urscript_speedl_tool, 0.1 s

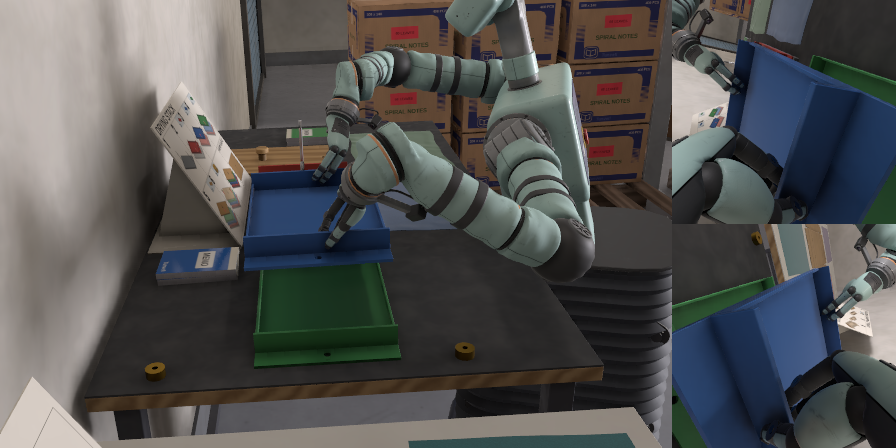R -42 456 1301, -50 87 -4, 8 -1 -100, 0, tips 12 32 104, 17 45 105, 1 45 106. L -23 455 1008, -50 87 -4, 7 0 -100, 0, tips 12 -32 104, 18 -44 106, 2 -45 105. Base. Camera 1444, -1 39 92, 100 3 0

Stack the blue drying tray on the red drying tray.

speedl(in_tool([-0.050, -0.094, -0.063, 0.00, 0.00, 0.00]), a=5) # right
rq_move(255) # right
set_thumb([0.000, 0.000, 0.000]) # right
set_index([0.000, 0.000, 0.000]) # right
set_middle([0.000, 0.000, 0.000]) # right
speedl(in_tool([-0.045, -0.089, -0.069, -0.01, -0.07, 0.00]), a=5) # left
rq_move(255) # left
set_thumb([0.000, 0.000, 0.000]) # left
set_index([0.000, 0.000, 0.000]) # left
set_middle([0.000, 0.000, 0.000]) # left
set_base([0.000, 0.000, 0.00])
